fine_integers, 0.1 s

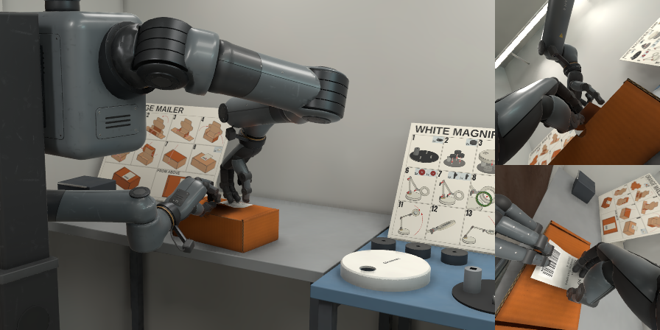R 526 -27 100, -1 -20 -98, 24 95 -20, 32, tips 17 23 123, 26 72 125, 6 70 124, -13 40 67. L 446 -12 100, 92 17 -35, -38 14 -92, 0, tips 17 -40 123, 24 -54 124, 6 -51 123, -14 -43 56. Base. Camera -765 -1060 494, 77 60 -19, 62 -79 1
52567,-2693,9953,3845,30895,-3206,3179,1672,2272,12329,2577,7158,12470,560,7045,12446,-1311,4032,6682,44607,-1170,9998,-14091,14411,-7801,0,1662,-3993,12302,2408,-5353,12404,560,-5097,12319,-1357,-4295,5628,0,0,0

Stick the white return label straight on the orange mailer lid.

50570,-2756,9342,3832,30875,-3263,3260,1677,2258,12328,2577,7158,12570,560,7065,12494,-1312,4033,6742,44553,-1167,10056,-14089,14407,-7804,0,1691,-4959,11987,2410,-4775,12186,560,-4588,12039,-1349,-4304,5630,2,0,-4
